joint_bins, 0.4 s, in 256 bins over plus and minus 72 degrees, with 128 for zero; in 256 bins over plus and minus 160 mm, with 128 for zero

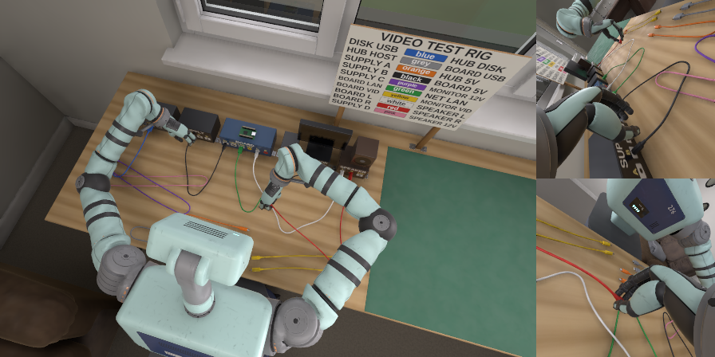R joints 108 56 -77 101 -77 99 64, 456 -72 840, 0 0 -100, -87 49 0, 5, tips 13 30 104, 21 47 105, 5 48 106. L joints 71 65 -24 82 143 -113 -25, 596 279 849, 6 0 -100, 2 100 0, 20, tips 13 -23 105, 20 -56 105, 5 -56 106. Torso joints 89. Base. Camera 169 -156 1792, 36 11 -93, 27 -96 -1

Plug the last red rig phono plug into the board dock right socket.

125 121 133 111 127 101 176 0 128 128 128 128 128 128 128 128 128 128 128 128 128 128 128 128 66 128 128 128 128 128 128 128 128 128 128 128 128 128
